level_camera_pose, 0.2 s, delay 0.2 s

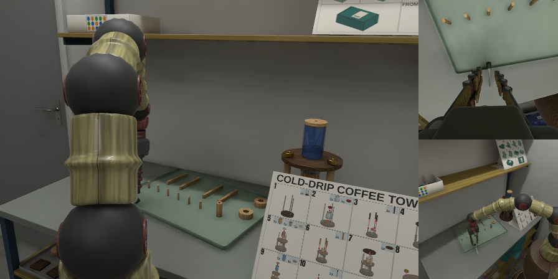R -255 491 1069, -7 100 -6, 70 1 -72, 32. Base. Camera 1397, 1 28 96, 100 -2 0
R436623517493600494570501428032 B500500500

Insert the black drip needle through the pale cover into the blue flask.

R441623521471592472570501428032
